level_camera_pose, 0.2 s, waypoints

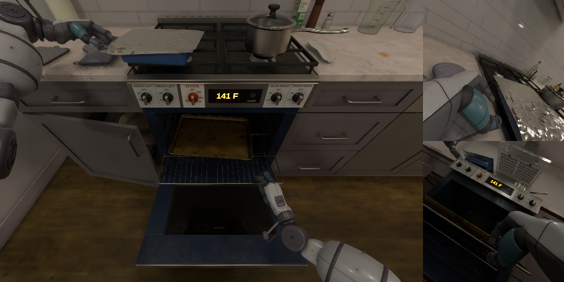R 232 713 366, -16 60 79, -12 -80 58, 20, tips 21 37 153, 33 77 154, 9 79 154. L -388 231 700, 88 46 -13, -13 -3 -99, 23, tips 21 -28 153, 22 -88 155, 9 -54 93. Base. Head 0 49. Camera 1215, 0 75 66, 100 0 0
R558678342484560579488420558020t500500500i500500500m500500500 L403558425588546487487497401023t500500500i500500500m500500500 B500500500 E500500

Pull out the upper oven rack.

R558678342484561578487421560037t500491500i500510501m500507500 L403558425588546486487496401023m500500499
